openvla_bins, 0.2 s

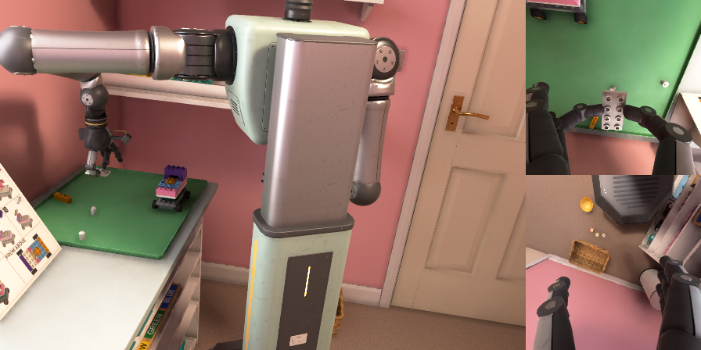R 81 15 1569, -9 92 39, -94 6 -34, 126, tips 0 -75 145, 23 74 147, 0 74 147, -23 74 147. L -481 -9 1343, -8 89 45, -11 44 -89, 24, tips 0 22 129, 23 -92 137, 0 -20 130, -23 -92 137. Base. Camera 716, 9 -92 -39

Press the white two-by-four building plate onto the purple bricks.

128 128 128 128 128 128 255 128 128 128 128 128 128 128 128 128 128 128 128 157 119 148 128 128 128 19 128 130 129 128 128 128 128 124 131 128 127 127 128 128 128
